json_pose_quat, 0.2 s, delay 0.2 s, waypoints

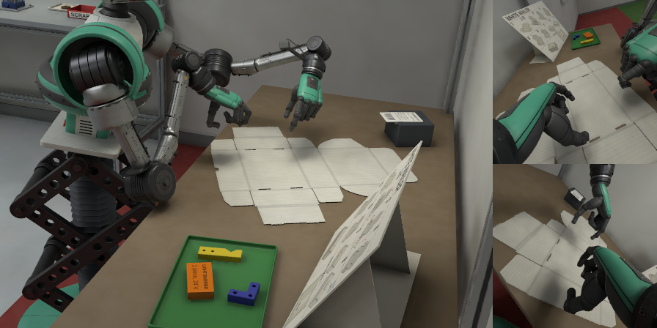R 345 40 96, 7 1 -100, 99 9 7, 30, tips 16 16 107, 16 78 108, 6 43 75, -10 40 66, -22 39 60. L 513 75 111, -38 -1 -92, -10 99 3, 48, tips 15 -3 124, 15 -90 124, 6 -44 75, -10 -40 66, -22 -39 60. Base. Camera 348 -1503 748, 3 90 -44, 100 -1 4
{"right": {"position": [0.345, 0.040, 0.096], "rotation": [0.022, 0.675, 0.737, 0.026], "gripper": 0.030, "thumb": [0.016, 0.016, 0.107], "index": [0.016, 0.078, 0.108], "middle": [0.006, 0.043, 0.075], "ring": [-0.010, 0.040, 0.066], "little": [-0.022, 0.039, 0.060]}, "left": {"position": [0.513, 0.075, 0.111], "rotation": [0.196, 0.051, -0.979, -0.003], "gripper": 0.048, "thumb": [0.015, -0.003, 0.124], "index": [0.015, -0.090, 0.124], "middle": [0.006, -0.044, 0.075], "ring": [-0.010, -0.040, 0.066], "little": [-0.022, -0.039, 0.060]}, "base": [0.000, 0.000, 0.000]}

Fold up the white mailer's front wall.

{"right": {"position": [0.345, 0.039, 0.097], "rotation": [0.022, 0.677, 0.735, 0.026], "thumb": [0.016, 0.015, 0.107], "index": [0.016, 0.078, 0.107], "ring": [-0.010, 0.041, 0.066], "little": [-0.021, 0.039, 0.060]}, "left": {"position": [0.512, 0.075, 0.113], "rotation": [0.197, 0.054, -0.979, -0.002], "gripper": 0.049, "ring": [-0.010, -0.041, 0.066], "little": [-0.021, -0.039, 0.060]}, "base": [0.000, -0.019, 0.012]}
